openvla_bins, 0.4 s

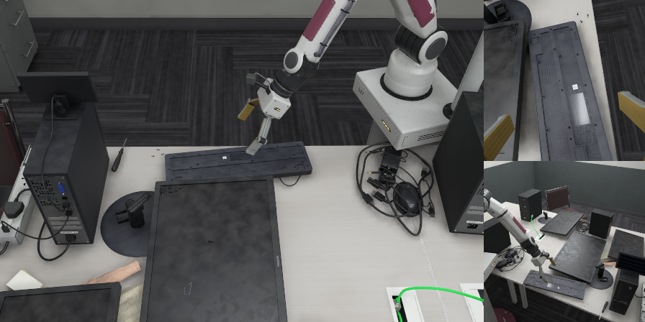R 9 -75 1432, -53 66 53, -15 -69 71, 144. Camera 1119, 2 -68 -73

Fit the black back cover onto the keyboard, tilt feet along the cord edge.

done
